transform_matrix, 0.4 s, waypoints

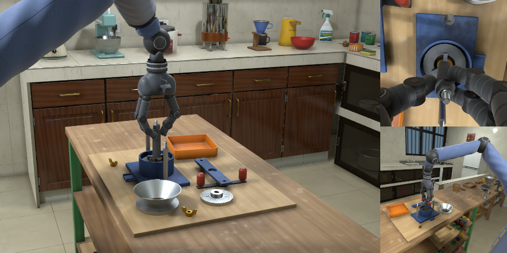R 719 -46 160, 0 0 -100, -100 5 0, 13, tips 0 -20 175, 15 15 178, -15 15 178. Base. Camera 207 -1338 616, 41 86 -30, 90 -43 2
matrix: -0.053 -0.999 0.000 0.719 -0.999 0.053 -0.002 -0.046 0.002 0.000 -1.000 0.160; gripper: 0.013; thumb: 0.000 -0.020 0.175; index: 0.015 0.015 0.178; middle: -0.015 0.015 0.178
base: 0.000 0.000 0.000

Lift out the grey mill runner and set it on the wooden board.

matrix: -0.054 -0.999 0.002 0.720 -0.999 0.054 -0.002 -0.046 0.002 -0.002 -1.000 0.191; gripper: 0.000; thumb: 0.000 -0.007 0.169; index: 0.015 0.001 0.172; middle: -0.015 0.001 0.172
